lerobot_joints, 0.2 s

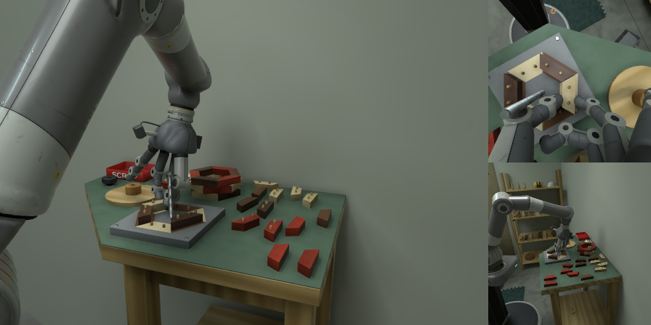R joints 19 27 49 96 -38 93 -72, 500 193 45, -25 6 -97, 22 97 0, 19, tips 0 -24 176, 30 126 155, 0 18 177, -30 -25 119. Torso joints 587. Camera -18 -446 336, 76 60 -25, 62 -78 1
{"j1.pos": 18.6, "j2.pos": 26.6, "j3.pos": 49.4, "j4.pos": 95.7, "j5.pos": -37.8, "j6.pos": 93.0, "j7.pos": -72.2, "grip.pos": 12, "thumb_x.pos": 0.0, "thumb_y.pos": -24.0, "thumb_z.pos": 175.7, "index_x.pos": 30.3, "index_y.pos": 126.4, "index_z.pos": 155.2, "middle_x.pos": 0.0, "middle_y.pos": 18.0, "middle_z.pos": 177.4, "ring_x.pos": -30.3, "ring_y.pos": -25.4, "ring_z.pos": 119.3, "t1.pos": 587.5}

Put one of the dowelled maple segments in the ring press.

{"j1.pos": 18.6, "j2.pos": 26.6, "j3.pos": 49.4, "j4.pos": 95.8, "j5.pos": -37.8, "j6.pos": 93.0, "j7.pos": -72.1, "grip.pos": 25, "thumb_x.pos": 0.0, "thumb_y.pos": -37.0, "thumb_z.pos": 174.7, "index_x.pos": 30.3, "index_y.pos": 126.6, "index_z.pos": 155.8, "middle_x.pos": 0.0, "middle_y.pos": 25.0, "middle_z.pos": 177.4, "ring_x.pos": -30.3, "ring_y.pos": -25.2, "ring_z.pos": 119.3, "t1.pos": 587.4}
